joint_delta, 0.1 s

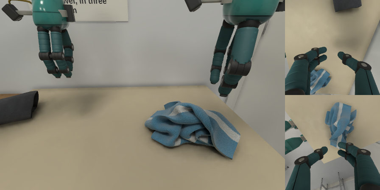R joints 82 59 -62 116 88 -94 98, 409 -152 964, 3 -1 -100, 92 -39 3, 25, tips 0 -21 145, 12 22 146, -12 21 146. L joints 89 49 -69 81 -91 91 55, 539 167 950, 0 2 -100, 100 8 0, 27, tips 0 22 144, 12 -23 146, -12 -22 146. Torso joints 476. Base. Head -3 29. Camera 199 -4 1056, 88 -4 -48, -5 -100 0

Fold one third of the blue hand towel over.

R444536486529452532570504t500497501i500501501m500501501 L509438490477490496453502t500502501i500500501m500499501 B500500500 E500500
